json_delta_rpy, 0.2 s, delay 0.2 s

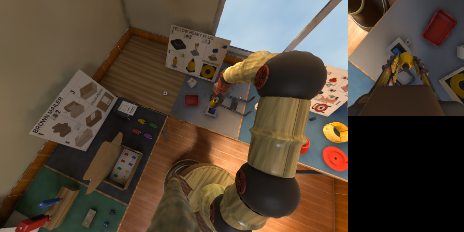R 510 310 878, -1 -1 -100, 30 95 -1, 42. Base. Camera 19 233 1720, 27 24 -93, 66 -75 0

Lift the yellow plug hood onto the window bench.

{"arm": {"position": {"x": 13.5, "y": 12.0, "z": -7.8}, "rotation": {"roll": 0.2, "pitch": -0.1, "yaw": -22.1}, "grip": 0.25}}
